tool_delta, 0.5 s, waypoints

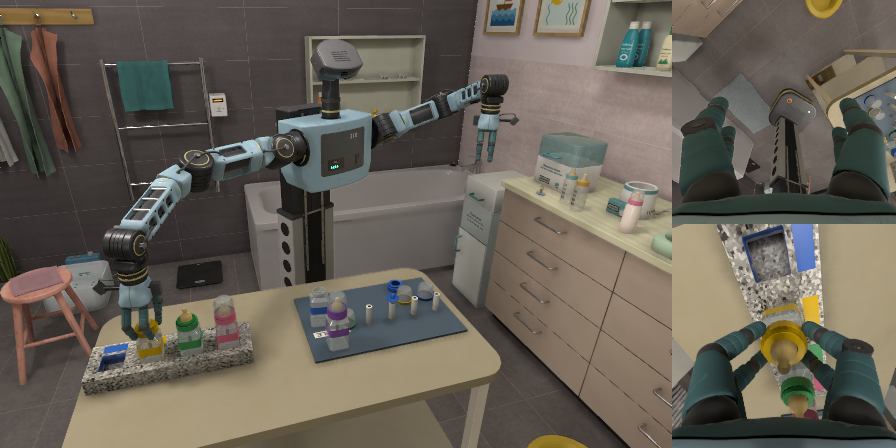R -448 634 793, 0 100 1, -6 -1 100, 36, tips 19 -26 131, 19 26 131, -19 26 131, -19 -25 131. L 503 387 1403, 0 100 0, -30 0 -95, 112, tips 19 66 131, 19 -66 131, -19 -66 131, -19 66 131. Base. Camera 757, 0 42 91, 100 0 0

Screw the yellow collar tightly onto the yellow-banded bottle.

R499499501501500623483t500509498i500487497m500486496r500513496 L500500500500500500500 B500500500
